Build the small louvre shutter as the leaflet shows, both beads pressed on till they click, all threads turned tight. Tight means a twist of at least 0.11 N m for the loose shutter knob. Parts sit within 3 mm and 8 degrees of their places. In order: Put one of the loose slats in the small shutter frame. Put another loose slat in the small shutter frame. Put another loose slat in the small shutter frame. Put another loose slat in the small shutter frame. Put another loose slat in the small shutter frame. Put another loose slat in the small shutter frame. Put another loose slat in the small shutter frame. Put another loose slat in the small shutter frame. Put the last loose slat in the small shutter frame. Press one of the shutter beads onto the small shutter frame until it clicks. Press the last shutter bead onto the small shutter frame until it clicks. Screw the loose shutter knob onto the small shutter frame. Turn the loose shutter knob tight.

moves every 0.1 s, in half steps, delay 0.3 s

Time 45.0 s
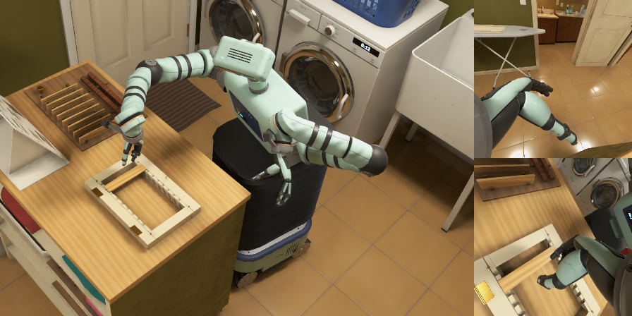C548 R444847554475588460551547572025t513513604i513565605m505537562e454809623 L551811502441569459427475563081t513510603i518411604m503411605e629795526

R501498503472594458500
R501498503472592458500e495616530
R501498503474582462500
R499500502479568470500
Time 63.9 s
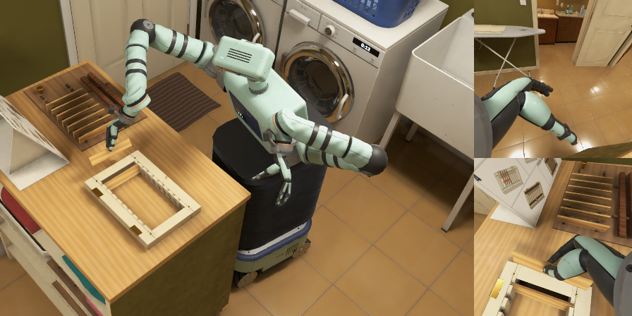C548 R427851568486567427449558564000t513533604i513548605m505537556e446793658 L551811502441569458427475563081t513510603i518411604m503411605e629795526

R512522493
hold
R500496504498500499500
R501496503
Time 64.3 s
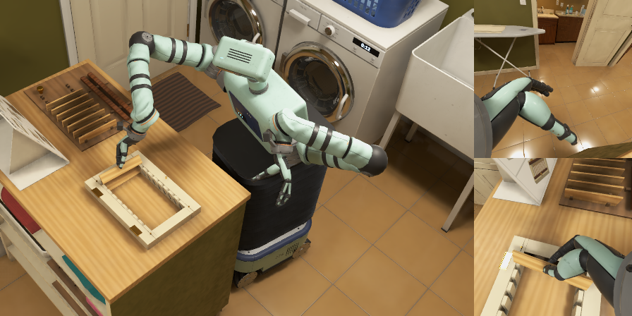C548 R436858557488565425452563561000t513533604i513548605m505537556e446798646 L551811502441569459427475563081t513510603i518411604m503411605e629795526

R500498500500498500500
R502502497504492505500
R504506493506488509500
R506506494
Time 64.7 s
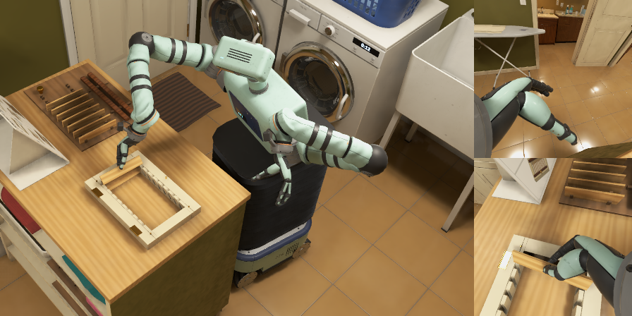C548 R436858557489564424452563561000t513533604i513548605m505537556e446798646 L551811502441569459427475563081t513510603i518411604m503411605e629795526

R508506495
R506504499
R502502501
R500504504
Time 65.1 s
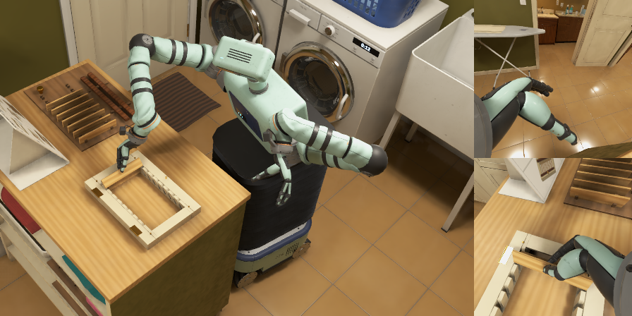C548 R437860555491566426446559560000t513533604i513548605m505537556e446798644 L551811502441569459427475563081t513510603i518411604m503411605e629795526

R498504506
R501504503
R503502499
R504502498
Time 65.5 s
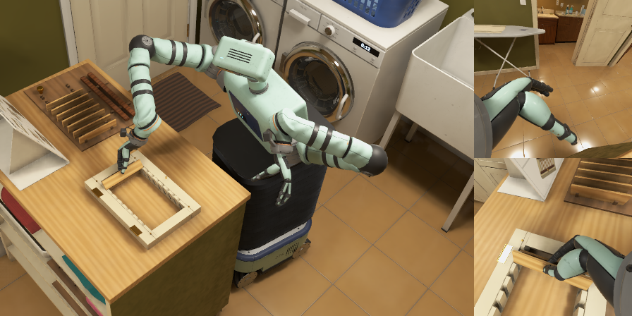C548 R437862555490566426446559560000t513533604i513548605m505537556e446799643 L551811502441569459427475563081t513510603i518411604m503411605e629795526

R507502497
hold
hold
hold
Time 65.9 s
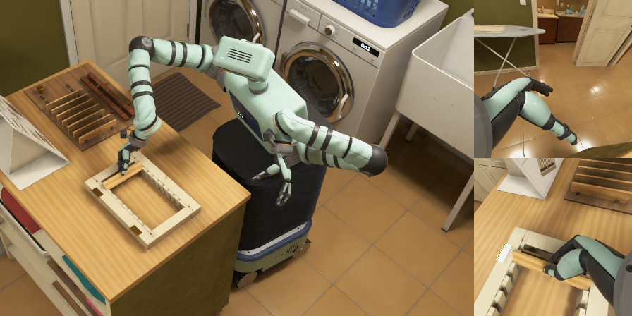C548 R437863555491566426446559560000t513533604i513548605m505537556e446800643 L551811502441569459427475563081t513510603i518411604m503411605e629795526

hold
hold
R500496504
hold
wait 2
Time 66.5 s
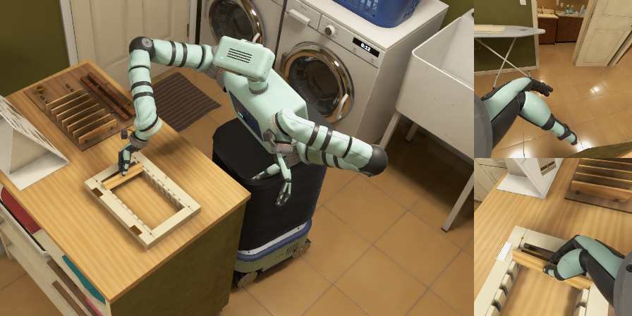C548 R438863554490566426446559560000t513533604i513548605m505537556e446800642 L551811502441569459427475563081t513510603i518411604m503411605e629795526

R501496503494500494500t500502499i500497499
R502496501489500488500t499500500i500499500
R502496501489500491500t500499500i500501500
R501494503t501499500i500502500
R501490503t501498500i500503500
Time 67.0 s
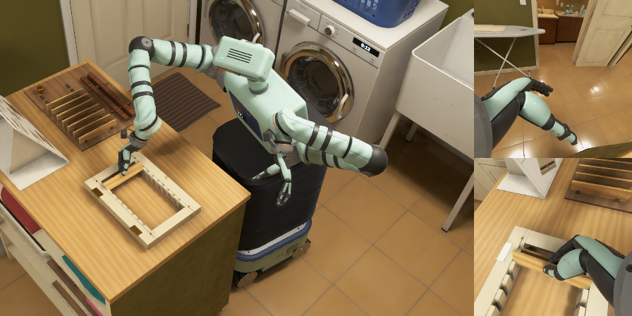C548 R438863555492565425447561559000t513533604i513548605m505537556e446800643 L551811502441569459427475563081t513510603i518411604m503411605e629795526

R500484504t500497500i499503500
R493470510t500497500i499503500
R486456517
R472446536503500502500t500497500i500501500m500500502
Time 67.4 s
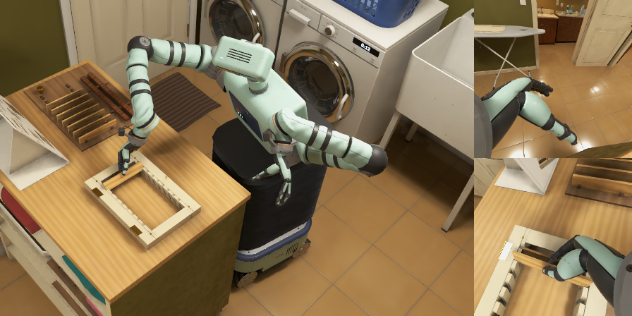C548 R438862554494562422450566556000t513531604i513550605m505537556e445802645 L551811502441569459427475563081t513510603i518411604m503411605e629795526

R459446557507500507500t500497500i500501500m500501503
R449464572510498511500m500501503
R442482582513500513500m500501503
R440492585514500516500
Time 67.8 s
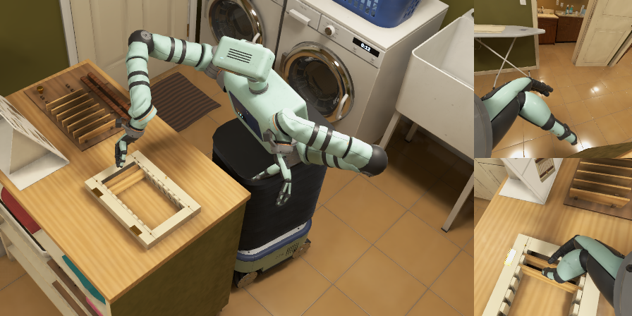C548 R434854558494563422449565557004t513528604i513552605m505537556e445797651 L551811502441569459427475563081t513510603i518411604m503411605e629795526

R440496585514500516500t500499500m500500502e504488553
R440498585515500514500
R440498585515500514500
R440498585514502516500m500500501
